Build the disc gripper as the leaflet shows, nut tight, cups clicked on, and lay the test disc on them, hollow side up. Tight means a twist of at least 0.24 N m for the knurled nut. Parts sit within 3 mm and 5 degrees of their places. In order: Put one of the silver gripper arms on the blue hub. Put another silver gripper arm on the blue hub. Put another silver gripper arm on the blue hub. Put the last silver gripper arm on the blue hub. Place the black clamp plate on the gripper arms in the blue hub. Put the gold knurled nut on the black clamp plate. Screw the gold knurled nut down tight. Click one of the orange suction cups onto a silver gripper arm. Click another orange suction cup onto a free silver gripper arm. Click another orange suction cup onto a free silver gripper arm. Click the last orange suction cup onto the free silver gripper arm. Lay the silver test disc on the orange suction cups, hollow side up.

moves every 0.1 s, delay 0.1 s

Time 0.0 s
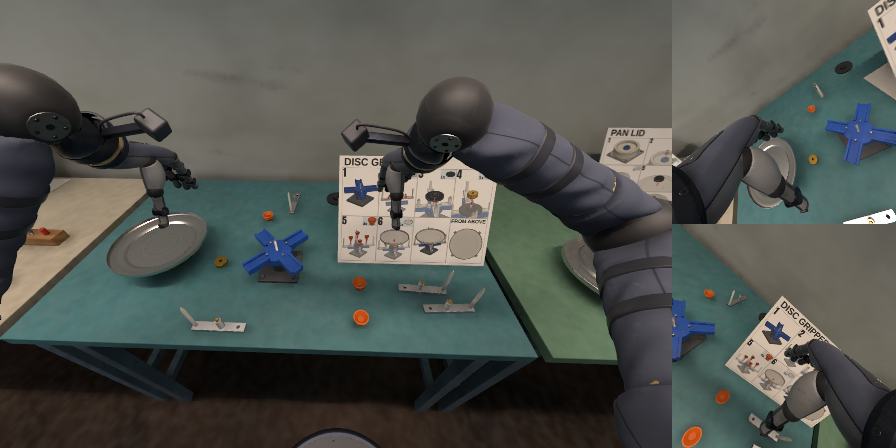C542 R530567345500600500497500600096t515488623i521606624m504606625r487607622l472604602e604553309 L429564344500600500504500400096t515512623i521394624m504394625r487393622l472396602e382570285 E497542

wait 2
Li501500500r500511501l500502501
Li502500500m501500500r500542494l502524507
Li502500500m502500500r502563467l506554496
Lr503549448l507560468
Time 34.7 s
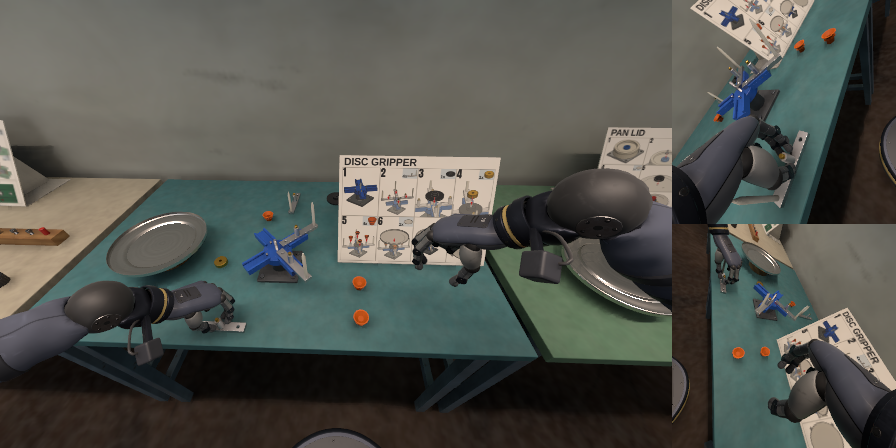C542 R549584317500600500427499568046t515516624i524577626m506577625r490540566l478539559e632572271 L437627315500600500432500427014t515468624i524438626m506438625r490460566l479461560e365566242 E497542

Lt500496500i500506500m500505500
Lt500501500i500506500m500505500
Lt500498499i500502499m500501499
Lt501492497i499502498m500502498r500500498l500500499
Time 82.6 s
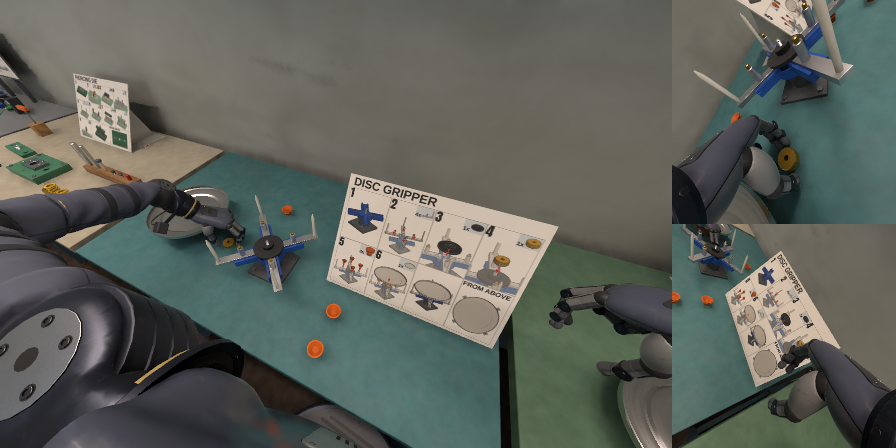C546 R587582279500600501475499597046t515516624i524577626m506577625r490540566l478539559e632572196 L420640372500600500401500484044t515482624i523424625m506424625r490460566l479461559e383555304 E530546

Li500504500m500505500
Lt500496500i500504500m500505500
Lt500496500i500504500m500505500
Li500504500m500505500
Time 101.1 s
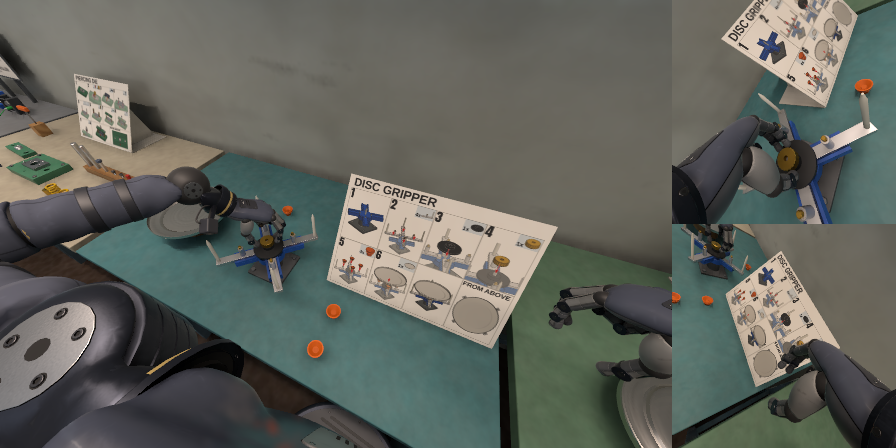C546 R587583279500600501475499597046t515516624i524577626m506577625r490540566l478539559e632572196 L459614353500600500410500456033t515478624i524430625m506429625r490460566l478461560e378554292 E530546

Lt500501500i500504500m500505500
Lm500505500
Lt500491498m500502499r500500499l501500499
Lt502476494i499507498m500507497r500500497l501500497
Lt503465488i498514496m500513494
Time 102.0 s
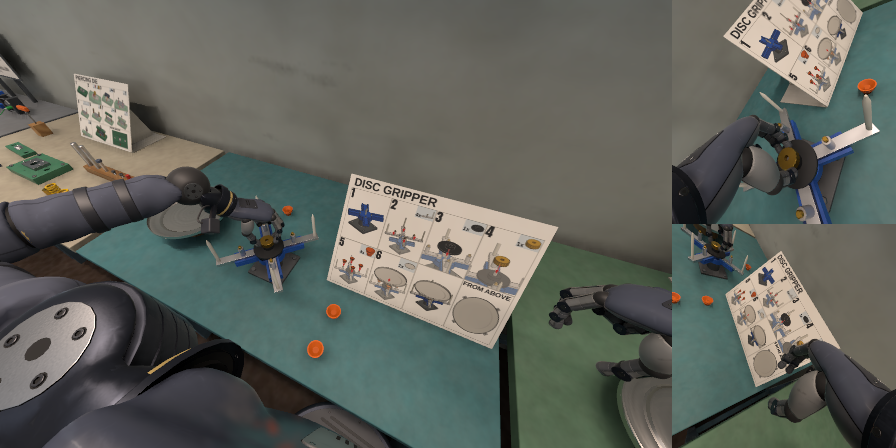C546 R587583279500600501475499597046t515516624i524577626m506577625r490540566l478539559e632572196 L459614353500600500410500457028t515475624i524432625m506432625r490460562l479461556e378554292 E530546

Lr500500497l500500498
hold
Lr500499498l500499498
hold
hold
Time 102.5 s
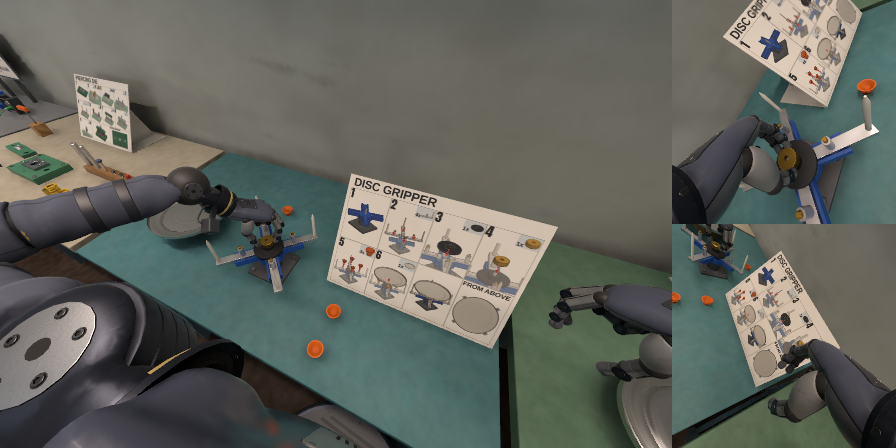C546 R587583279500600501475499597046t515516624i524577626m506577625r490540566l478539559e632572196 L459614353500600499410500457028t515475624i523433625m505433625r490460558l479460552e378554292 E530546

L500501500500511500500r499499499l500499499
L500501500500528500500
L500501501500539500500
L500501501500545500500r500499499l500499499
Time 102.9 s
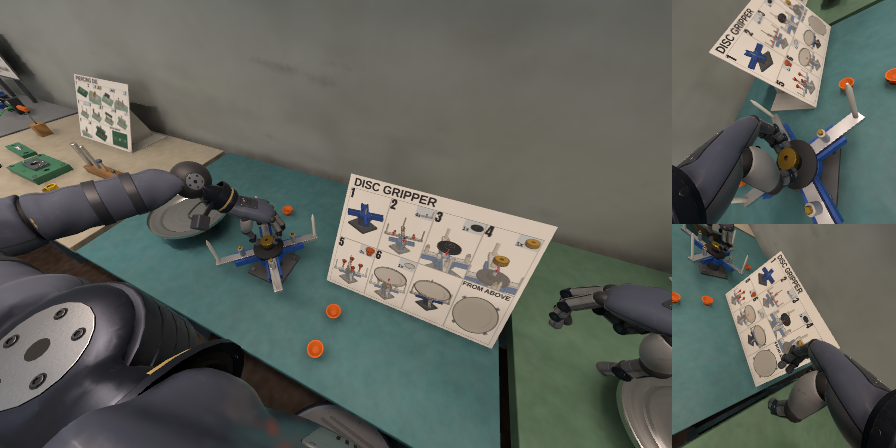C546 R587583279500600501475499597046t515516624i524577626m506577625r490540566l478539559e632572196 L459614353500600500400500491027t516475624i523432625m505433625r490459557l478459551e380553298 E530546

L501500500500549499500
L501500500500550500500
L501500500500550500500
L501500500500550500500
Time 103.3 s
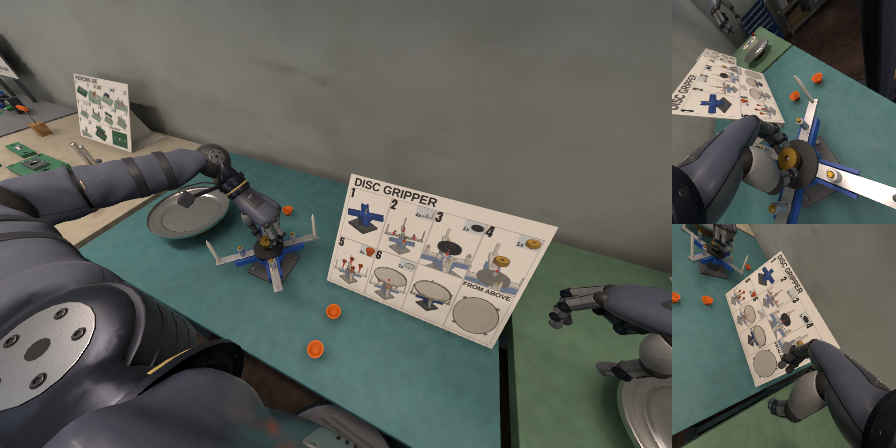C546 R587583279500600501475499597046t515516624i524577626m506577625r490540566l478539559e632572196 L459614353500600500415500553027t516475624i523432625m505433625r490458556l478458551e387552311 E530546

Re500499500 L501500500500550500500e529493536
L500500499500550501500t500466487i499518494m500515494r500499500
L500500499500548501500
L500500499500542501500
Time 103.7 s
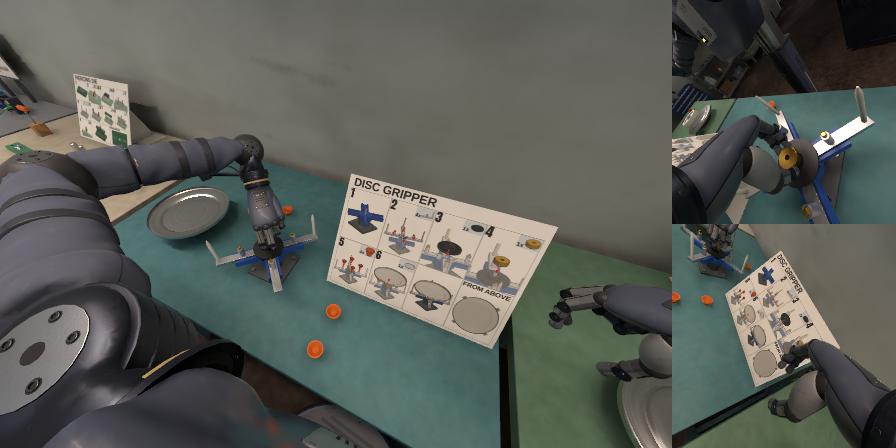C546 R587583279500600501475500597046t515516624i524577626m506577625r490540566l478539559e632572196 L459615353501600500483500599027t518475624i524432625m505434625r490458556l478458551e401550328 E530546

L499500500500535501500
L499500500500528500500t498466487m501514494e513495510
L499500500500521500500
L499500500500511501500
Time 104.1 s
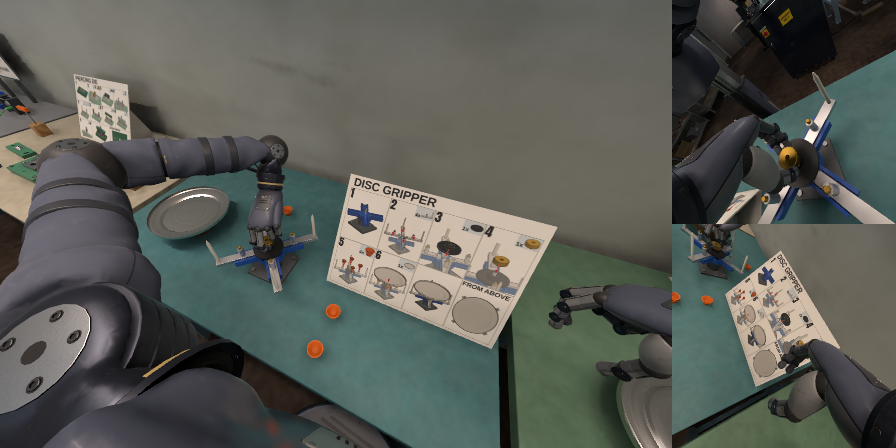C546 R587583279500600501475499597046t515516624i524577626m506577625r490540566l478539559e632572196 L459615353501600500523500597027t518474624i524431625m506434625r490457556l478458551e407549333 E530546

hold
Lt497467487
hold
hold
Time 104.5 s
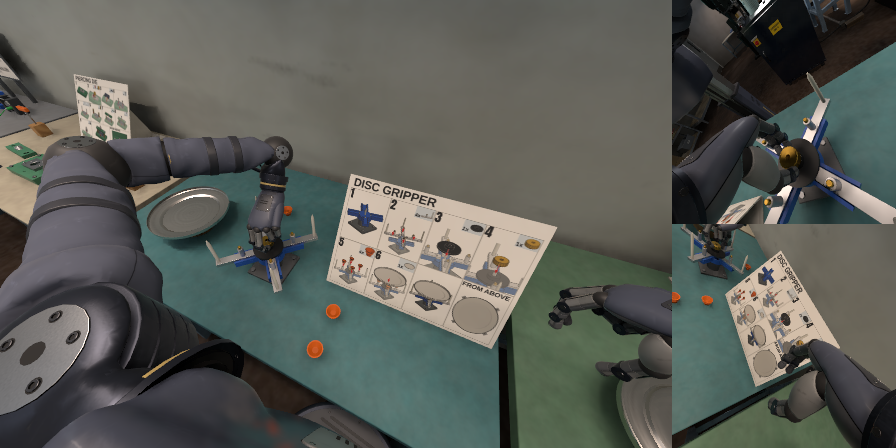C546 R587583279500600501475499597046t515516624i524577626m506577625r490540566l478539559e632572196 L459615353500600499529500596027t517474624i524431625m506434625r490457556l478458551e408548334 E530546

L498500501500512500500
L498500501500523500500
L499500501500527500500
L499500501501526500500t496467487m500513494
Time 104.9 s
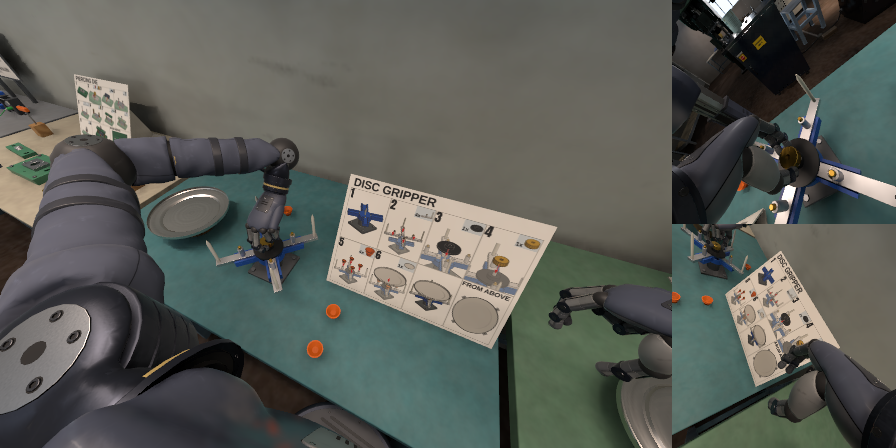C546 R587583279500600501475499597046t515516624i524577626m506577625r490540566l478539559e632572196 L459615353500600499553501585026t517474624i524431625m506435625r490457556l478458551e410548336 E530546

L498500501501517500500
hold
hold
hold
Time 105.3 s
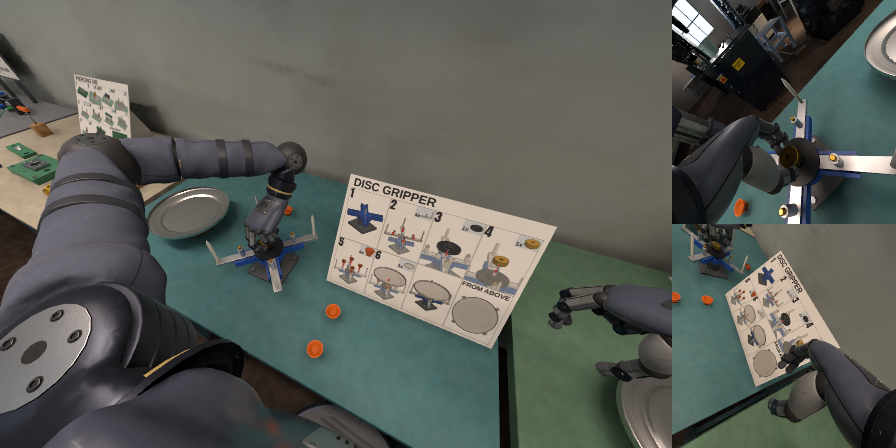C546 R587583279500600501475499597046t515516624i524577626m506577625r490540566l478539559e632572196 L459615352500600499565500576026t518474624i525431625m505435625r490457556l478458551e411548336 E530546

hold
L498500502500513500500e502495501
L498500502500522500500t494467487i497520493
L498500502501516500500
hold
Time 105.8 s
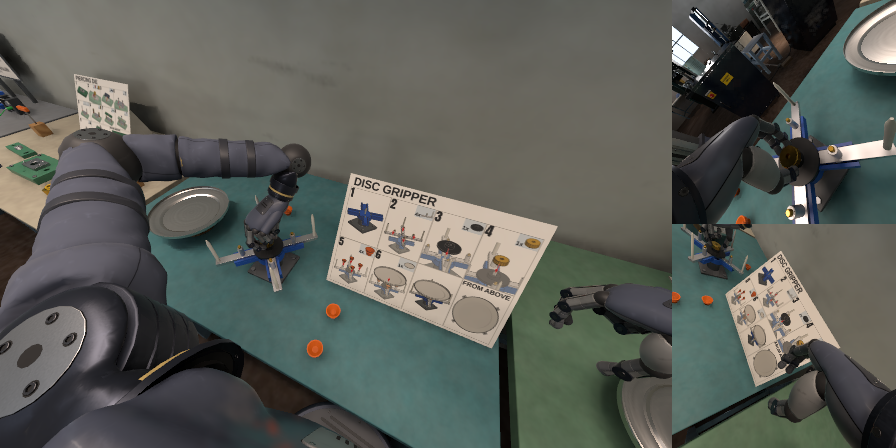C546 R587583279500600501475499597046t515516624i524577626m506577625r490540566l478539559e632572197 L459614352500600499578501563026t517474624i525430625m505435625r490457556l478458551e412547337 E530546

Lt501470488i497521493
hold
Lt504471489
hold
L498499503501501500500t505471489i497521493
hold
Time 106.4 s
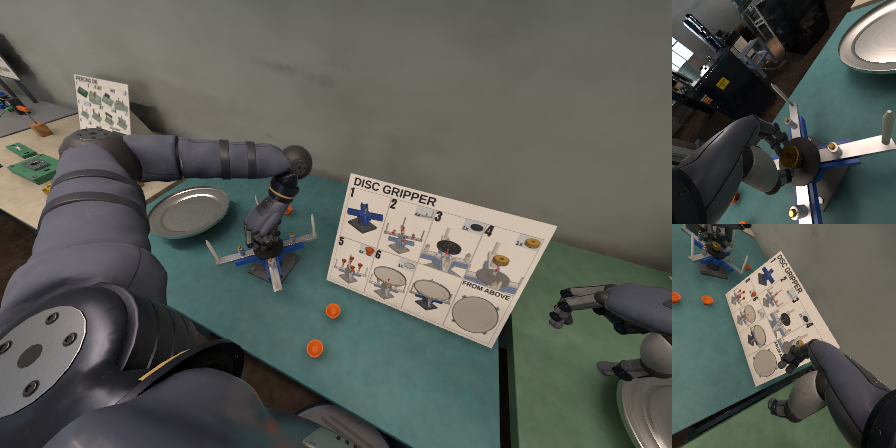C546 R587582279500600501475499597046t515516624i524577626m506577625r490540566l478539559e632572197 L459614352500600499579500561024t510472623i524431625m506436624r490457556l478458551e413547337 E530546

L497499504501502500500
L497499504501511500500t506470489
L498499504501519500500
L497500504501514500500
